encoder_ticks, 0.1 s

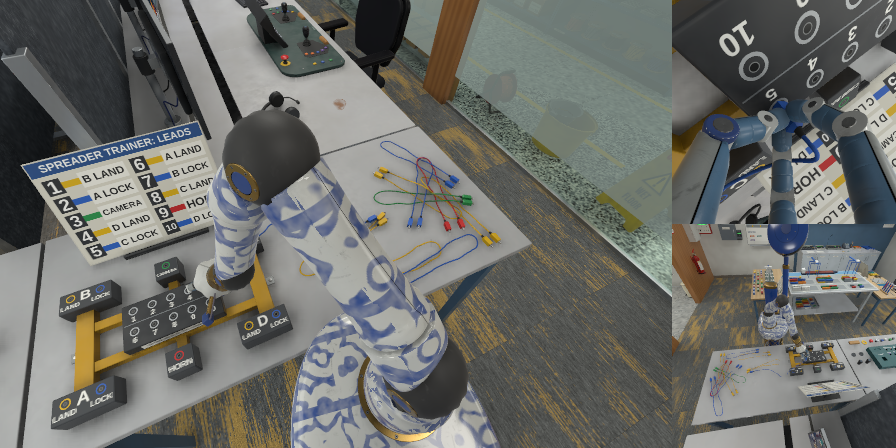R joints -35 39 13 126 8 -22 -13, 405 379 872, 39 47 -79, 55 57 61, 3, tips 0 -4 143, 11 4 146, -12 4 146. Torso joints 570. Base. Camera 11 135 1584, 56 -13 -81, -23 -97 0
1652,2491,2197,3486,2140,1793,1898,3,0,-4,143,11,4,146,-12,4,146,570,0,0,2048

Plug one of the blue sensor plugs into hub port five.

1652,2488,2197,3486,2141,1796,1899,0,0,-2,142,4,0,143,-4,1,142,570,0,0,2048
